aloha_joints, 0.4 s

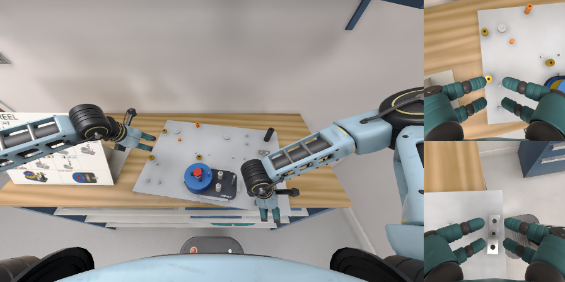R joints 102 33 -132 134 -98 84 109, 265 -214 43, -9 -46 -88, -98 17 1, 26, tips 19 -21 109, 19 21 109, -19 21 109, -19 -21 109. L joints 99 78 -106 128 -109 63 -51, 464 265 145, 41 -11 -90, -25 -97 0, 21, tips 19 18 109, 19 -18 109, -19 -19 109, -19 19 109. Torso joints 748. Base. Head 0 52. Camera 129 1 582, 62 0 -78, 0 -100 0
[1.723, 1.370, -1.843, 2.233, -1.902, 1.099, -0.883, 0.18, 0.019, 0.018, 0.109, 0.019, -0.018, 0.109, -0.019, -0.019, 0.109, -0.019, 0.019, 0.109, 1.778, 0.570, -2.299, 2.334, -1.708, 1.464, 1.903, 0.23, 0.019, -0.021, 0.109, 0.019, 0.021, 0.109, -0.019, 0.021, 0.109, -0.019, -0.021, 0.109, 0.748, 0.000, 0.000, 0.000, 0.001, 0.899]

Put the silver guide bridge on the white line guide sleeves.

[1.721, 1.369, -1.844, 2.232, -1.905, 1.096, -0.882, 0.18, 0.019, 0.018, 0.109, 0.019, -0.019, 0.109, -0.019, -0.019, 0.109, -0.019, 0.018, 0.109, 1.712, 0.583, -2.295, 2.306, -1.776, 1.466, 1.904, 0.23, 0.018, -0.021, 0.110, 0.019, 0.021, 0.109, -0.019, 0.021, 0.110, -0.019, -0.021, 0.109, 0.749, 0.000, 0.000, 0.000, 0.001, 0.899]
